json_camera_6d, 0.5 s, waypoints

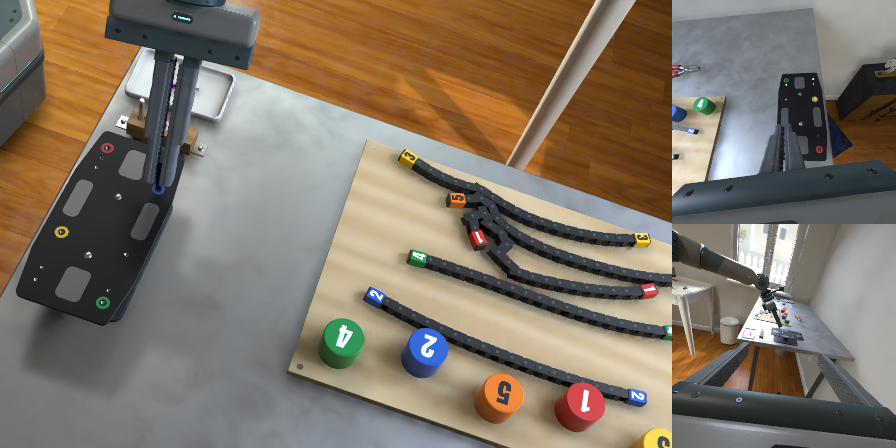R -570 -330 796, 79 58 18, -35 68 -65, 128. L -168 -52 907, -23 90 37, -97 -21 -8, 4. Camera 839, 19 -52 -83
{"right": {"position": [-0.570, -0.330, 0.796], "rotation": [0.496, -0.454, -0.740, -0.349, 0.677, -0.648], "gripper": 0.128}, "left": {"position": [-0.168, -0.052, 0.907], "rotation": [-0.005, 0.375, -0.927, -0.974, -0.212, -0.080], "gripper": 0.004}}

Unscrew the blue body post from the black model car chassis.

{"right": {"position": [-0.570, -0.329, 0.796], "rotation": [0.496, -0.454, -0.740, -0.349, 0.676, -0.649], "gripper": 0.128}, "left": {"position": [-0.168, -0.052, 0.906], "rotation": [0.362, 0.381, -0.851, -0.932, 0.167, -0.321], "gripper": 0.000}}
